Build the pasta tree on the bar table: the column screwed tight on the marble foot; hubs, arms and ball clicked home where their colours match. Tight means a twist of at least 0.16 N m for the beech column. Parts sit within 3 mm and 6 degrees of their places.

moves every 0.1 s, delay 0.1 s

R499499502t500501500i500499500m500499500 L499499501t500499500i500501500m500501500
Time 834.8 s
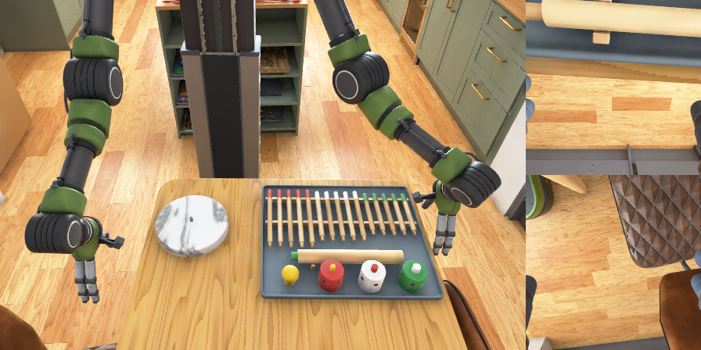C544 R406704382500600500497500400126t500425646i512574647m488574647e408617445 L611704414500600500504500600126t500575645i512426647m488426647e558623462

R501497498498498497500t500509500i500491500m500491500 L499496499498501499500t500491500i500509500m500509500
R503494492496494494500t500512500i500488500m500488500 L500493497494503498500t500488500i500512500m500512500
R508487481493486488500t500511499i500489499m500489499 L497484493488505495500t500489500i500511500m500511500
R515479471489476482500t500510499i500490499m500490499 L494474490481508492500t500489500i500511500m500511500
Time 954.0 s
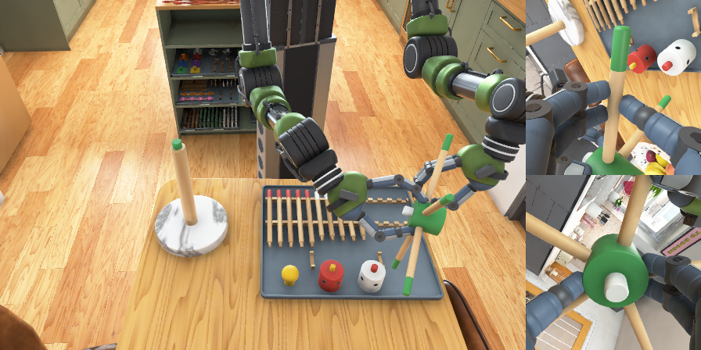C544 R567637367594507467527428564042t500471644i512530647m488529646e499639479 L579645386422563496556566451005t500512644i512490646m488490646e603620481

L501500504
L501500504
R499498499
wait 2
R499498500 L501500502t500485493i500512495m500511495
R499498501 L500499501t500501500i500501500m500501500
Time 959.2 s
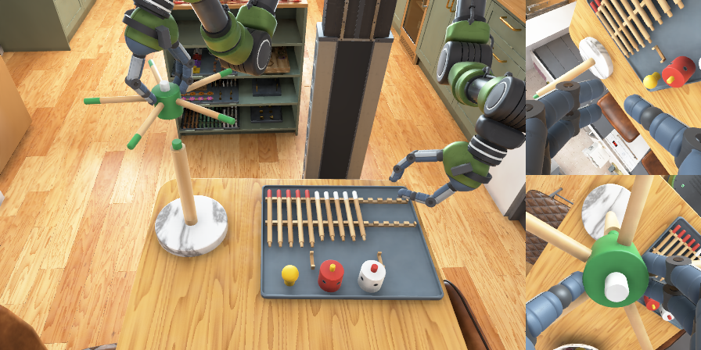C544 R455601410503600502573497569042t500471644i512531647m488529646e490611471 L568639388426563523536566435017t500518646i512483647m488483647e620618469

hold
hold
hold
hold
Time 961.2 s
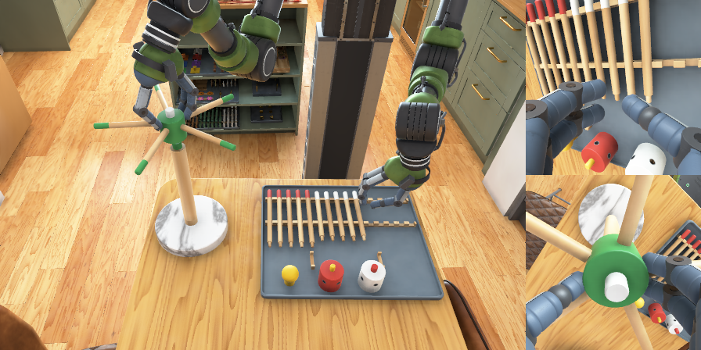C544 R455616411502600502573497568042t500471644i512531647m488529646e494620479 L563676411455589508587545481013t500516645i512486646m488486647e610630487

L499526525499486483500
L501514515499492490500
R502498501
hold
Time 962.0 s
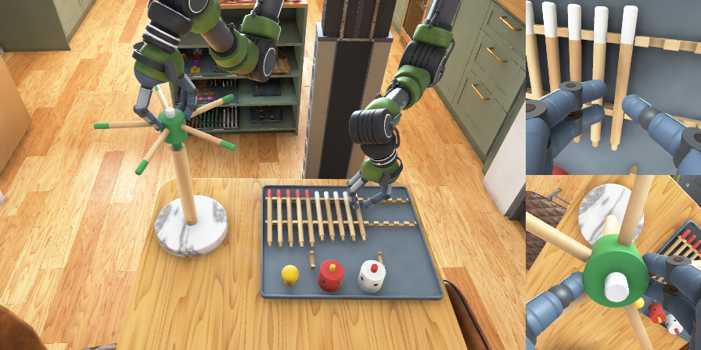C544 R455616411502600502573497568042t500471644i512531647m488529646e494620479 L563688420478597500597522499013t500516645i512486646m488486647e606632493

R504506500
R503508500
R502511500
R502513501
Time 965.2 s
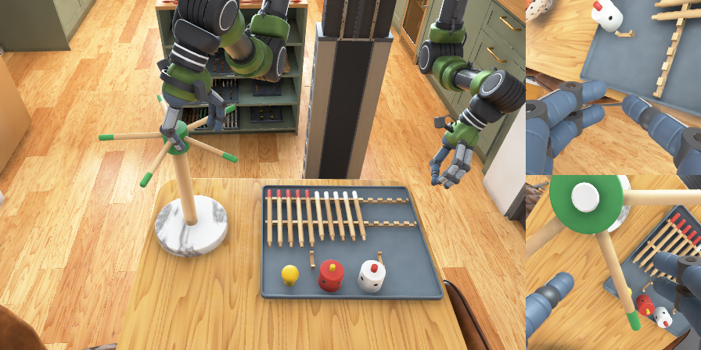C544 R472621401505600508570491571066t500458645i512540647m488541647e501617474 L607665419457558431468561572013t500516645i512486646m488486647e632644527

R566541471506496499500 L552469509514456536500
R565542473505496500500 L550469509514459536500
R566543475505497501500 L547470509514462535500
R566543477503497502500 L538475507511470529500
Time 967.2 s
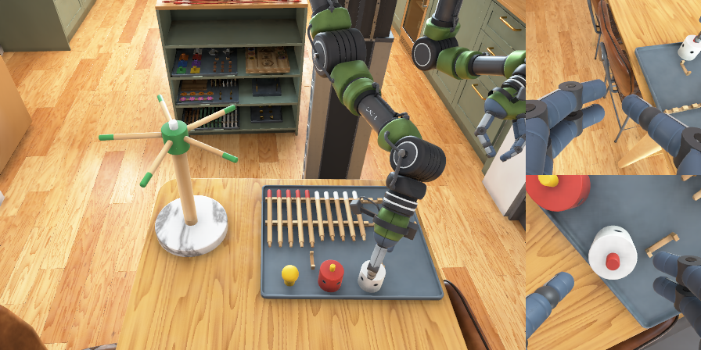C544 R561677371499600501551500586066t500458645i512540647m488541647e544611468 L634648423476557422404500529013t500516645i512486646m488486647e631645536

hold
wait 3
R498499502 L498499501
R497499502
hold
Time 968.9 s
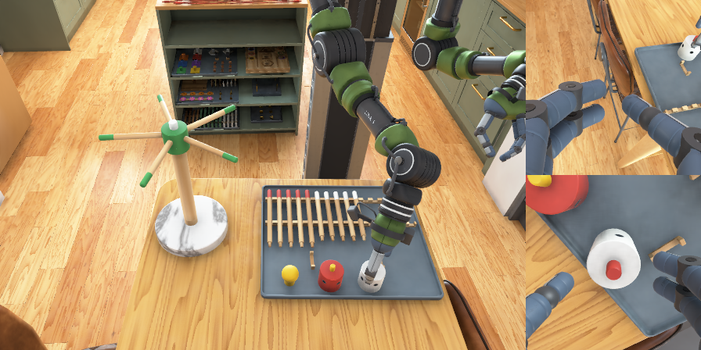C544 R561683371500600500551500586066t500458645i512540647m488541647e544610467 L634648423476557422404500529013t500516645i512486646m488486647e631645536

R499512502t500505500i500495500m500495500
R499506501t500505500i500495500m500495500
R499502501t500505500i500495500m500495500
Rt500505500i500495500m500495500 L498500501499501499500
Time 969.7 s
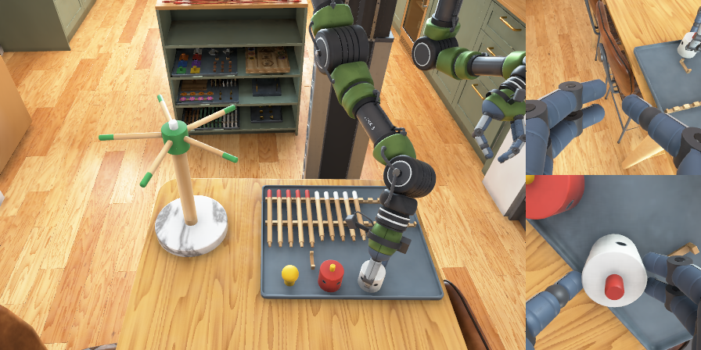C544 R561688371500600500551500586047t500467645i512532647m488532647e545608466 L632650422476557421406505533013t500516645i512486646m488486647e631645536

Rt500511497i500491498m500492498 L454528494486535466500
R499498502t500524492i500482495m500483495 L450530494485540464500
R499495502t500533487i500475492m500476492 L448530494486543464500
R499490502 L449530495486545465500
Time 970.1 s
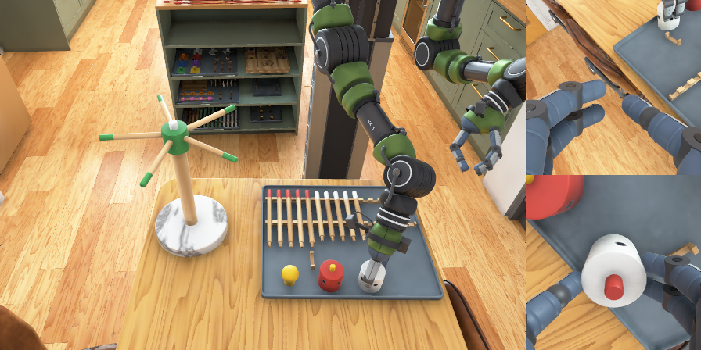C544 R561689371500600500551500586044t500469645i512530646m488530646e545608466 L619658420468555423430541558013t500516645i512486646m488486647e632645534

R499479501i500474492m500475492 L449529495487547466500
R498467500499501500500 L450530496489548467500
R495453500496504497500 L449529496490549468500
R489444500492508493500 L449528497491549469500
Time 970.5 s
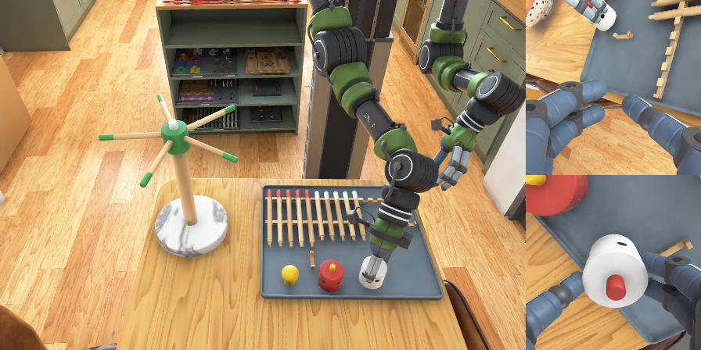C544 R561683371500600500551500586042t500470644i512530646m488530646e544610467 L602669418453559435488569572013t500516645i512486646m488486647e632644526

R480435501486514486500 L449525498492550470500
R473430503479518480500 L450524499493550469500
R467427506474520475500 L450524500496549468500
R464425510470520473500 L450523501500548467500
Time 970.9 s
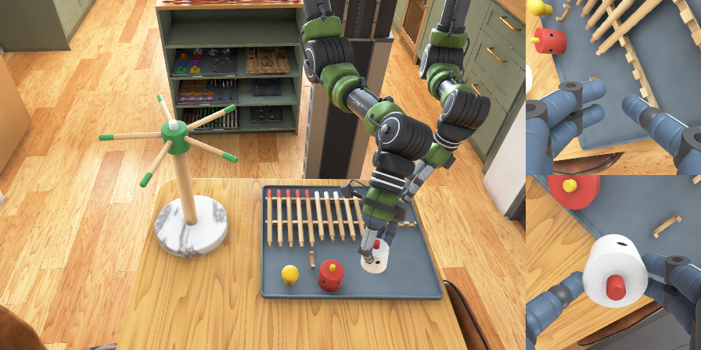C544 R556664370511598485562505578042t500470644i512530646m488530646e538620476 L585678417445572458550569553013t500516645i512486646m488486647e627642514

R463424513468518472500 L452520503505545467500
R464424515467516472500 L456515505508541468500
R465424516467514472500 L465509507509532473500
R466425517468513472500 L475503508508522479500
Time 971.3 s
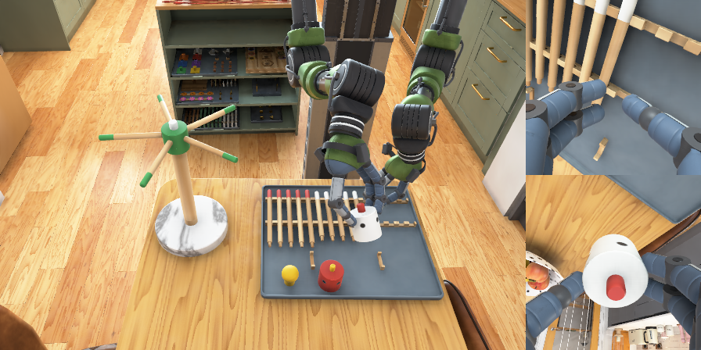C544 R545639373532579448579508561042t500470644i512530646m488530646e529632490 L570686418461591487590541516013t500516645i512486646m488486647e615637500

R467425519468511472500 L486500506505512488500
R468426520469509473500
R470428521470507475500
R472433520473506477500
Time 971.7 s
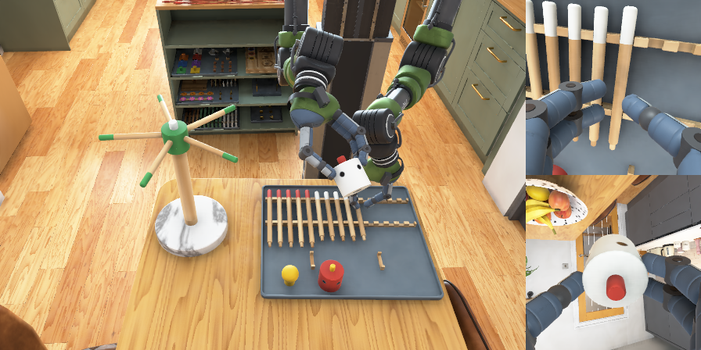C544 R534613377543543420588501548042t500471644i512530646m488530646e523638502 L563688420477597500597523500013t500516645i512486646m488486647e606632493

R478446517478505481500 L501499501500500500500
R484461513484503486500
R491478508491501492500
hold
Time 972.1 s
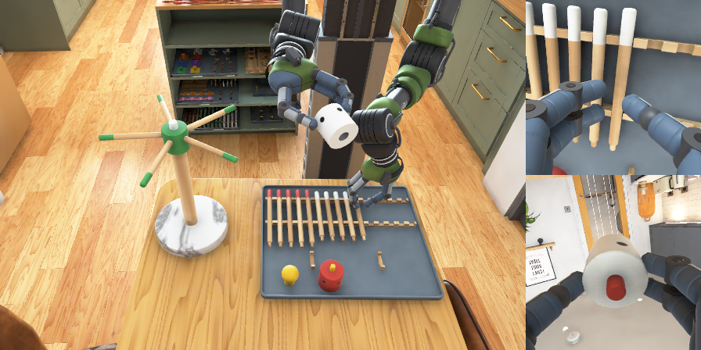C544 R526594383544510411590492543042t500471644i512530646m488530646e520640508 L563687421477597500597523499013t500516645i512486646m488486647e606632493

hold
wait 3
L501500501
R503499501 L502500501
hold
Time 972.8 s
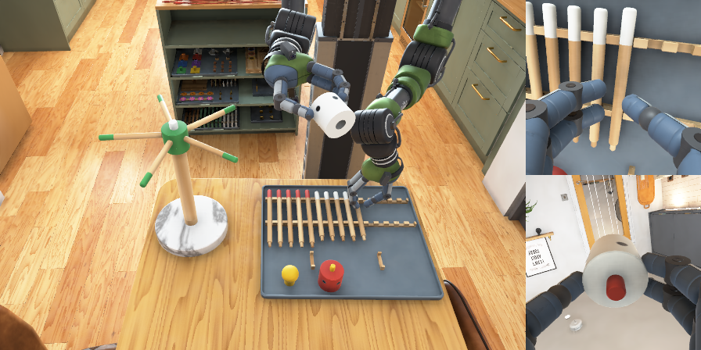C544 R525591384544505410590491544042t500471644i512530646m488530646e520640509 L563687421477597500597523499013t500516645i512486646m488486647e606632493

hold
L502499501
hold
hold
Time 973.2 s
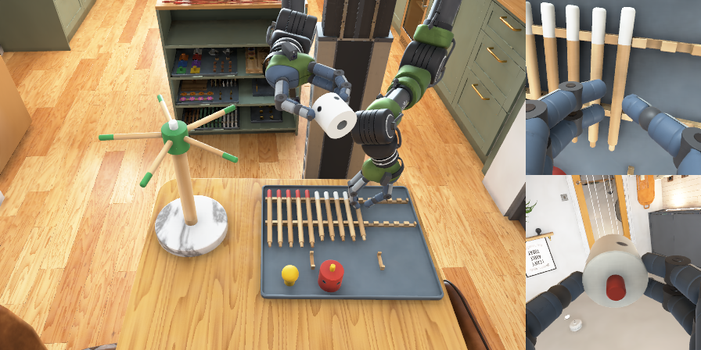C544 R525591383544505410590491544042t500471644i512530646m488530646e520640509 L563688420477597500597523499013t500516645i512486646m488486647e606632493

hold
L500507501
L500514500
L499521500
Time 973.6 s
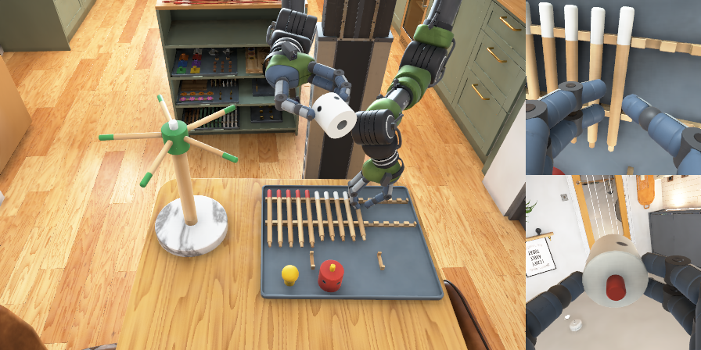C544 R525591383544505410590491544042t500471644i512530646m488530646e520640509 L564689420477597500597523499013t500516645i512486646m488486647e606632493

Rt500530489i500474491m500474491 L500523501
L500520501
L501516502t500497500i500504500m500504500
L501511501t500496500m500505500
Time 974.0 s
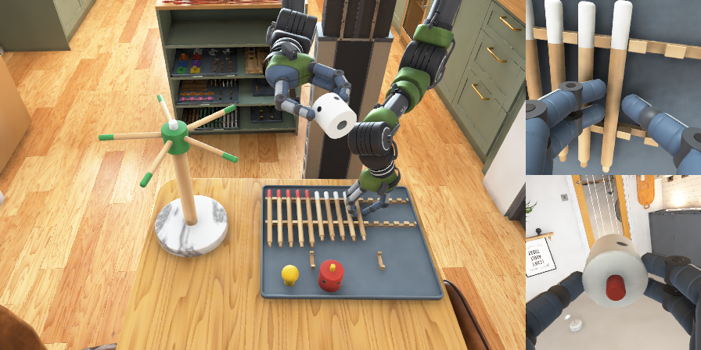C544 R525591383544506410590491544042t500470644i512530646m488529646e520640509 L563696420478597500597522499012t500516645i512486646m488486646e606631493

L500509502i500499501m500499501
Lt500497499i500503499m500504499
L500507502t500486493i500513494m500513494
L500504502t500476486i500521490m500521489
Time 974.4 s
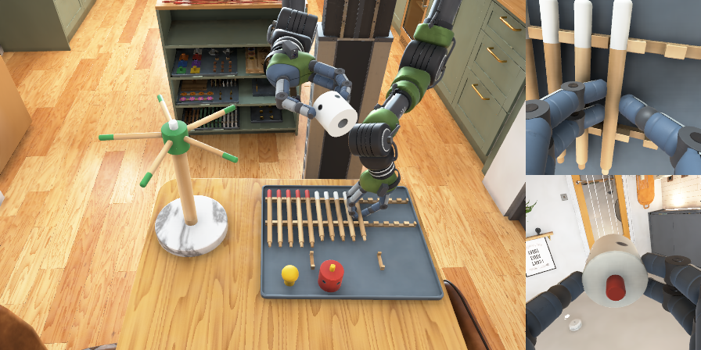C544 R526591384544505410590491544042t500470644i512530646m488529646e520640509 L563696420477597499597523499008t500512644i512488646m488488647e606631492

L500499502t500474484i500522489m500523488
L500489502t500475485m500522489
L499477500500502501500
L496463495502506507500t500476486
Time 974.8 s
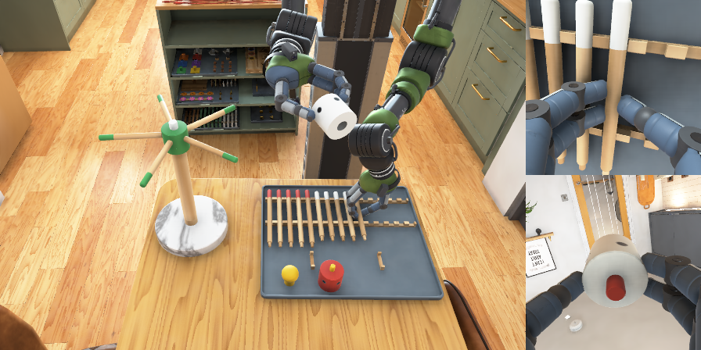C544 R525591383544506410590491544042t500470644i512530646m488529646e520640509 L563695420477597500597523499005t500511643i512488645m488489646e606631493

L493454490503512514500
L488449481504520524500
L485446474503528532500
L483444468499534538500
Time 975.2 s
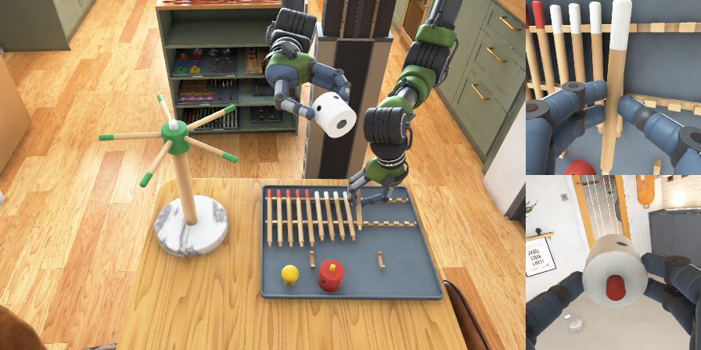C544 R525591384544505410590491544042t500470644i512530646m488529646e520640509 L559681416461592508591540486005t500511643i512488645m488489646e607631490

L482442466494537541500
L482440467487537541500
L482439468481535541500
L481437469475532540500
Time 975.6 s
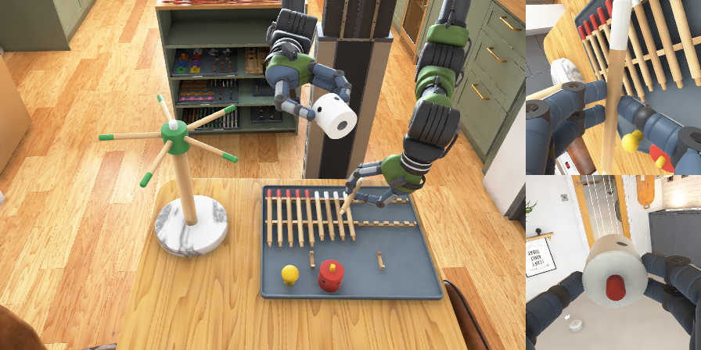C544 R525591383544506410590491544042t500470644i512530646m488529646e520640509 L552662405432568526552571452005t500511643i512488645m488489646e611626481

L481436468470528540500
L480435468467524540500
L481435468465519538500
L482438471468513533500
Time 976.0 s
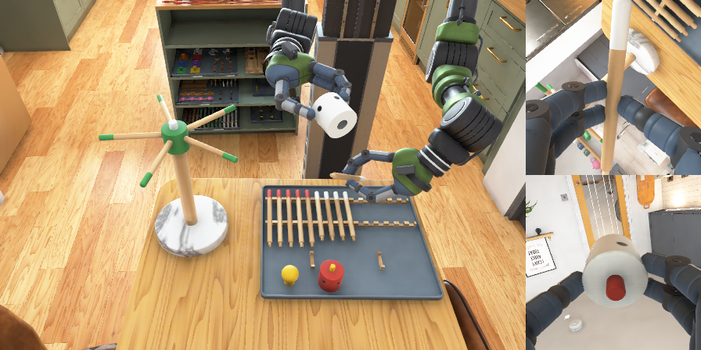C544 R525591384544505410590491544042t500470644i512530646m488529646e520640509 L545640395416543534499561420005t500511643i512488645m488489646e615621473

L485446476474507526500
L489459483483503518500
L493473491490501510500
L496485497
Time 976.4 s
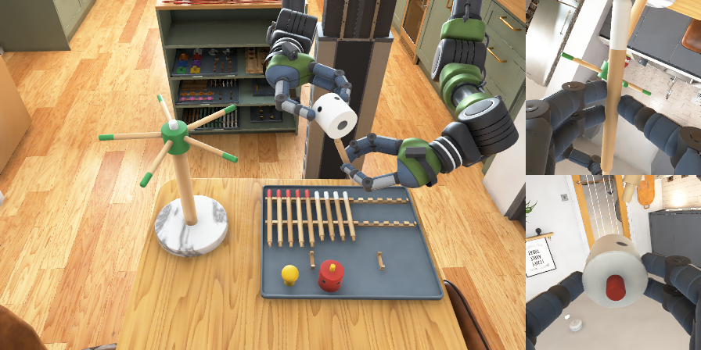C544 R525591383544506410590491544042t500470644i512530646m488529646e520640509 L540623387409528532477533408005t500511643i512488645m488489646e616617468

hold
hold
Rt500529490
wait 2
L500499502500499502500
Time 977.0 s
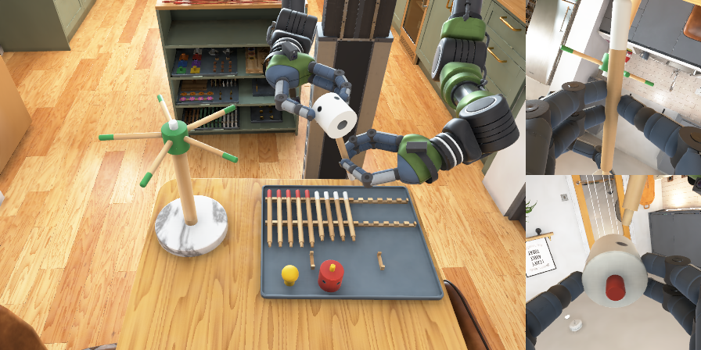C544 R525591383544506410590491544042t500470644i512530646m488529646e520640509 L539621386409526531477530407005t500511643i512488645m488489646e615616468

L499498503501499503500
L498495503501499503500
L498491501
L497488499
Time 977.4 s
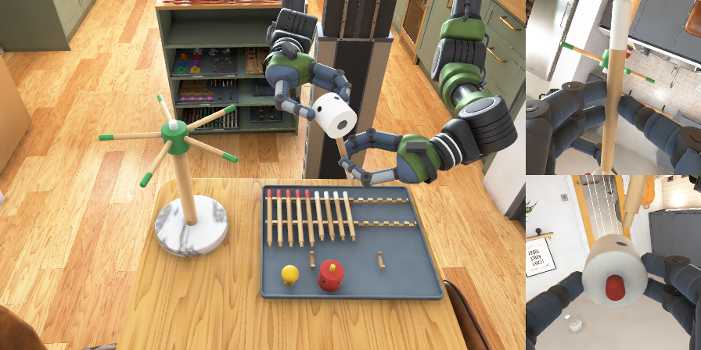C544 R525591383544505410590491544042t500470644i512530646m488529646e520640509 L539620386408524531477530408005t500511643i512488645m488489646e616617468

R501500502 L496486498
R502503502 L496487498
R503506503 L496487499
R503506503 L497489500
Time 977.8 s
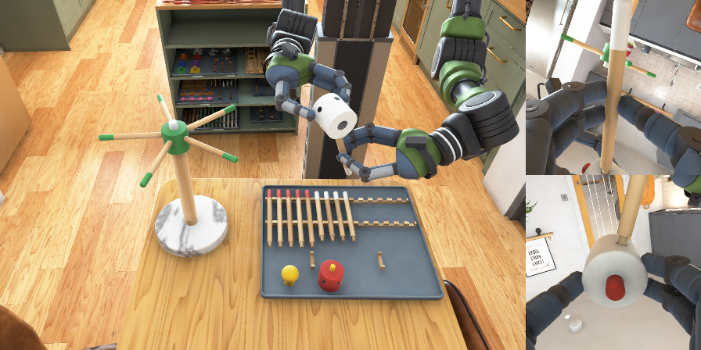C544 R525592384544505410590491544042t500470644i512530646m488529646e520640509 L537616385408523531477530408005t500511643i512488645m488488646e615615467

R503505503 L499492500
L499492500
L499493500
hold
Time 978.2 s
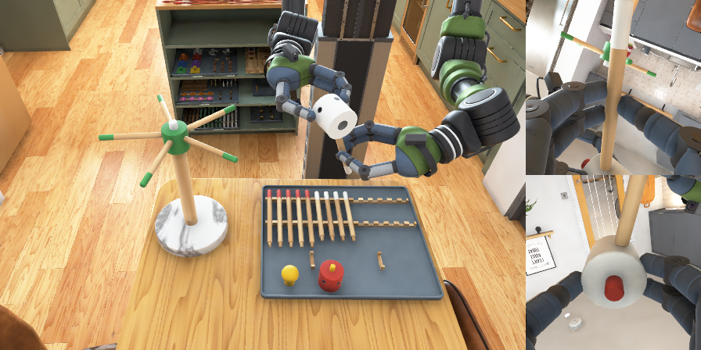C544 R526592384544504410590492543042t500469644i512529646m488529646e520641510 L537615385408524531477531408005t500511643i512488645m488488646e614614466

R502504502501500500500 L499494501
R501501501 L500498502
R500497501 L502501503
R499495500 L503503503
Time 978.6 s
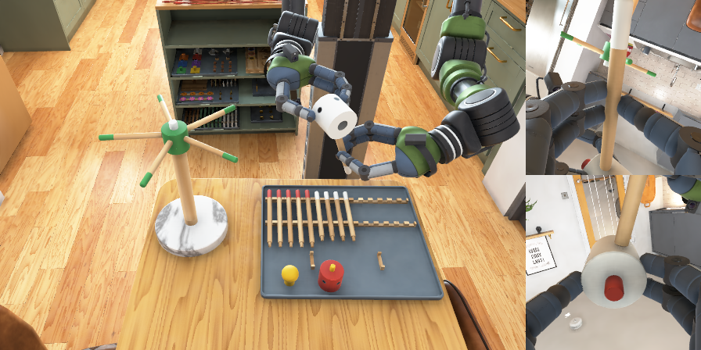C544 R526592384544505410590492543042t500470645i512529646m488529646e521641510 L537615385408524531477530408005t500511643i512488645m488488646e614615466

L503503502
L502503502
R500497501
L501500502
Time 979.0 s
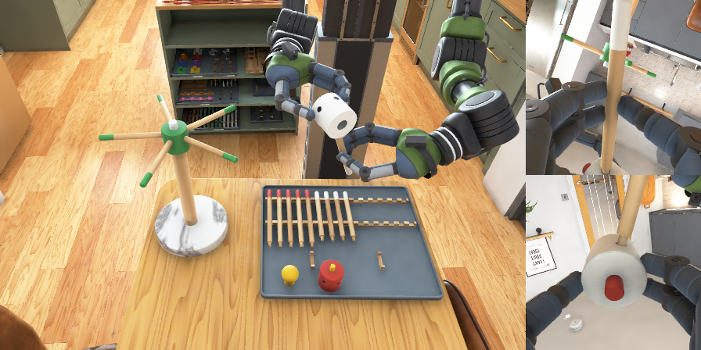C544 R525591383544505410590491543042t500470644i512529646m488529646e520640509 L537617385408523531477530408005t500511643i512488645m488488646e615615467

hold
hold
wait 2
L500495501499500499500
R501500502 L498491500
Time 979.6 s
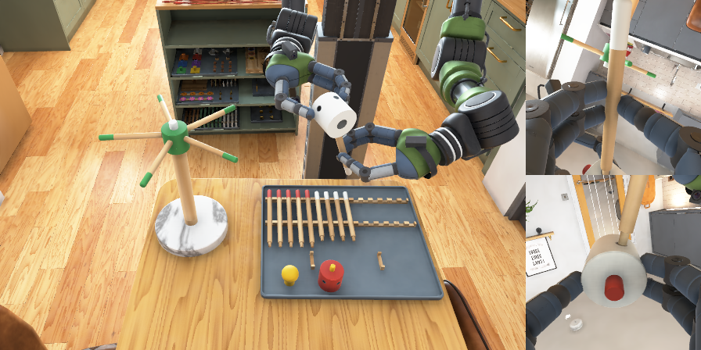C544 R525591383544505410590491543042t500470644i512529646m488529646e520640509 L537617385408523531477530408005t500511643i512488645m488488646e615615467

R502503503 L497487499
R503506503 L496487499500501499500
R504507503 L497489499
R504508503 L497489499
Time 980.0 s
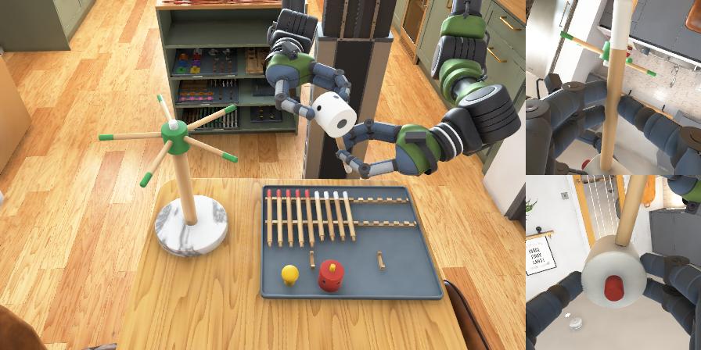C544 R525591384544504410590492543042t500469645i512529646m488529646e520641509 L537614385408525531477530408005t500511643i512488645m488488646e614614466

hold
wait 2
R503507502 L498491501
R502503501 L500495502
R500499500t500532487i500477493m500476493 L501499503
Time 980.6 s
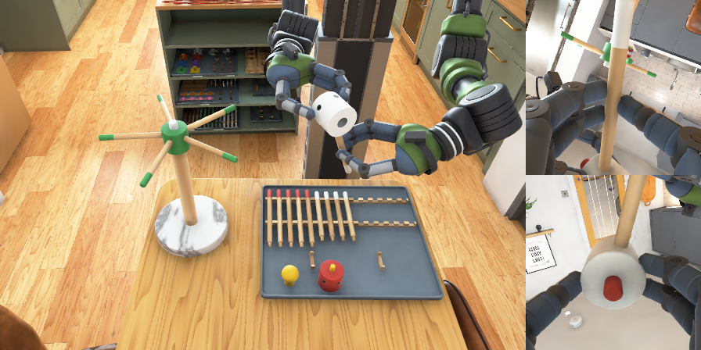C544 R525591384543504410590492543042t500469645i512528646m488528646e520641510 L537614385409526532477531408005t500511643i512488645m488488646e614613465

R500497499 L502501502
R500497500 L502502502
hold
Rt500531488i500474492m500475492
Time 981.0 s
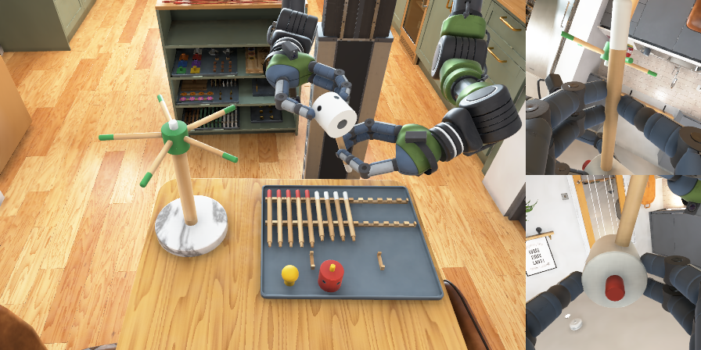C544 R525591383544505410590491543042t500470644i512529646m488529646e520640509 L537614385408525531476530408005t500511643i512488645m488488646e614614466

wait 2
R500498502 L501500502t500487494i500512496m500512496
R501499502 L501499502t500501500i500501500m500501500
Lt500501500i500499500m500499500
L502499501t500502500i500498500m500498500
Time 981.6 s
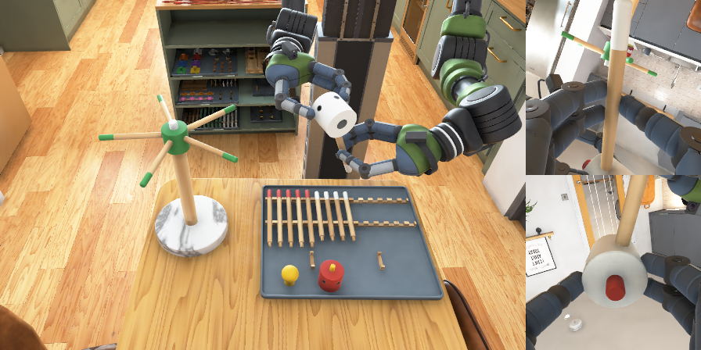C544 R525591384544505410590492543042t500470644i512530646m488529646e520640509 L537614385408525532476530408008t500513644i512488646m488488646e614614466

L506498500
L511497498
L514496497
L516498498501499499500t500504502i500499501
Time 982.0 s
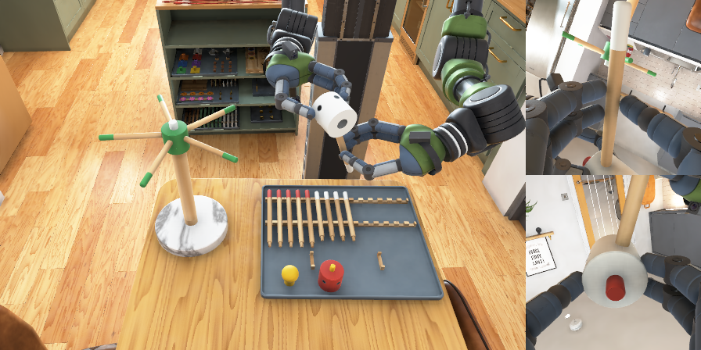C544 R525591384544505410590491543042t500470644i512530646m488529646e520640509 L539614384408525531477530408011t500514644i512486646m488486646e615614466

L522505500505498496500t500500501i500502499m500503499
L529516504510497491500t500501501i500500501m500499500
L534532510517494484500t500498499i500503499m500502499
L533546518524491478500t500500501i500499501m500499501
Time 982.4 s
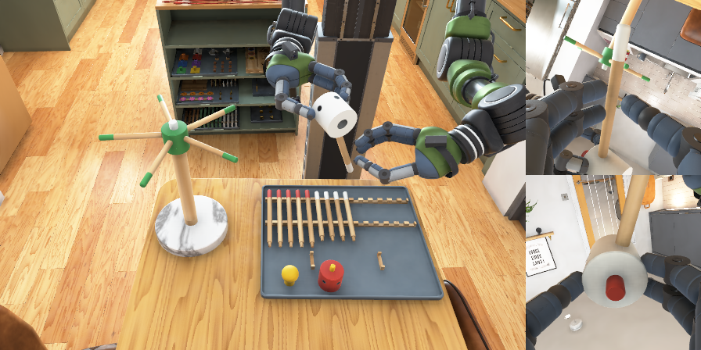C544 R525591384544505410590491543042t500470644i512530646m488529646e520640509 L546617384409528531481538409012t500515645i512486646m488487646e617614465

L527558525529486473500i500499500
R500499501 L520564530531483469500t500501501
L512567534531480467500
L506568536530477465500
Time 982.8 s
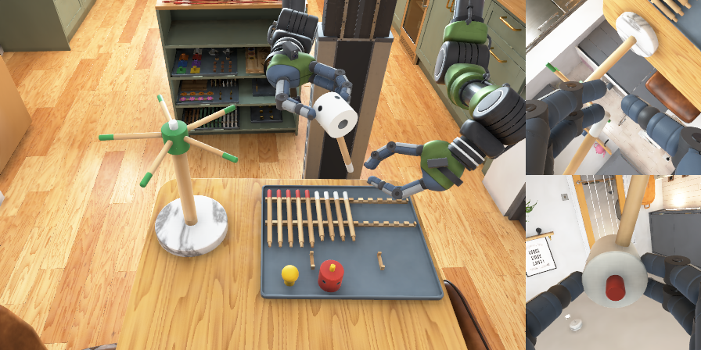C544 R525591384544505410590491543042t500470644i512530646m488529646e520640509 L555636391416545529510566426013t500515646i512486646m488486647e619619470

Rt500530489m500474491 L501569537527473464500
R500499502500500499500 L499570538523470463500
R501499502502500495500 L498570540517468461500
R501499502505501489500 L497568541512467460500
